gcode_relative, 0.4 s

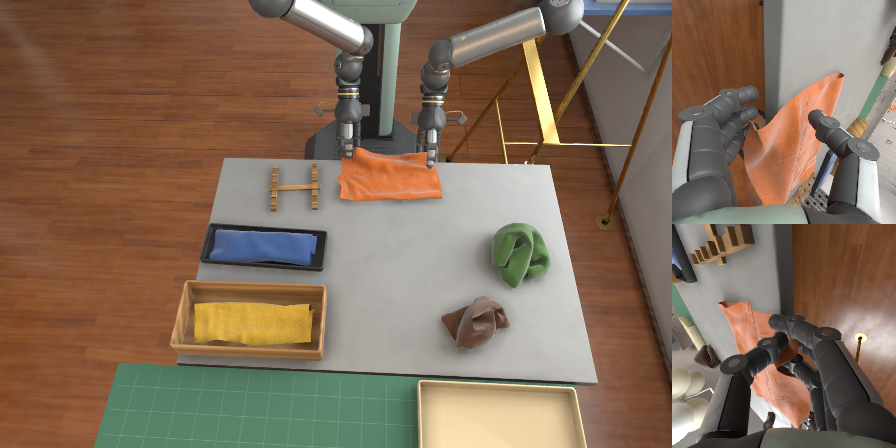R 489 -41 795, 67 3 -74, -74 0 -67, 0, tips 0 -4 144, 23 -6 143, 0 12 149, -23 -7 143. L 507 183 787, 70 -2 -71, 71 -1 70, 55, tips 0 36 145, 23 -36 147, 0 -37 146, -23 -36 146. Base. Camera 1421 11 1870, -54 -6 -84, -5 100 -4

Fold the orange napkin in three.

T2 G91 G1 X-6.7 Y0.2 Z8.4 A-0.1 B1.0 C0.0 S39.2
T2 M100 (thumb) 0.0 -6.8 0.1
T2 M100 (index) 0.0 6.2 0.1
T2 M100 (middle) 0.0 6.1 0.1
T2 M100 (ring) 0.0 6.2 0.1
